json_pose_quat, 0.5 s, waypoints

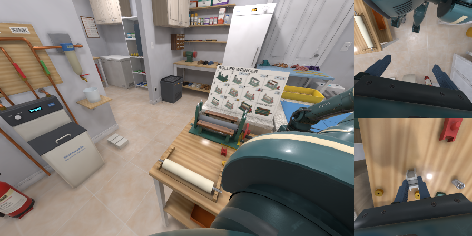R 83 -699 46, 1 0 -100, -69 72 0, 25. L 260 124 418, 0 0 -100, 0 100 0, 110. Base. Head -39 34. Camera 98 -55 510, 64 -51 -57, -62 -78 0
{"right": {"position": [0.083, -0.699, 0.046], "rotation": [0.004, -0.374, 0.928, 0.000], "gripper": 0.025}, "left": {"position": [0.260, 0.124, 0.418], "rotation": [0.000, 0.000, 1.000, -0.001], "gripper": 0.110}, "base": [0.000, 0.000, 0.000], "head": [-0.674, 0.601]}

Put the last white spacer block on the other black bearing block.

{"right": {"position": [0.091, -0.697, 0.079], "rotation": [0.004, -0.396, 0.918, 0.000], "gripper": 0.016}}
